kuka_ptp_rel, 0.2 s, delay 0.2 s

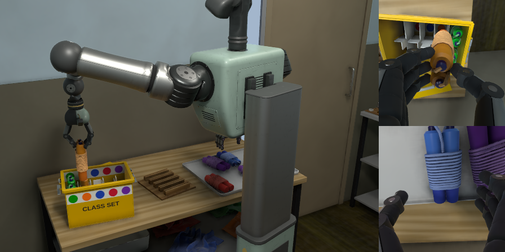R joints 63 56 -88 65 -65 -5 21, 523 -481 111, -1 0 -100, 22 98 0, 102, tips 0 -61 145, 23 59 147, 0 59 147, -23 59 147. L joints 121 54 -132 100 -71 14 19, 526 378 353, 0 0 -100, 38 92 0, 26, tips 0 21 145, 23 -19 146, 0 -22 147, -23 -22 147. Torso joints 930. Base. Camera -862 1020 963, 71 -62 -35, -66 -75 -1

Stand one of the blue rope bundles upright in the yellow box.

R: PTP_REL {A1 0.96, A2 -0.55, A3 -3.08, A4 -0.45, A5 1.78, A6 1.26, A7 0.72}
R: GRIP(91.9)
R: SET_thumb({thumb_x 0.0, thumb_y 6.3, thumb_z 0.1})
R: SET_index({index_x 0.0, index_y -6.3, index_z 0.1})
R: SET_middle({middle_x 0.0, middle_y -6.3, middle_z 0.0})
R: SET_ring({ring_x 0.0, ring_y -6.3, ring_z 0.0})
L: PTP_REL {A1 -1.24, A2 0.64, A3 0.05, A4 0.00, A5 1.62, A6 -0.79, A7 -0.18}
L: GRIP(10.8)
SET_torso({t1 -2.3})
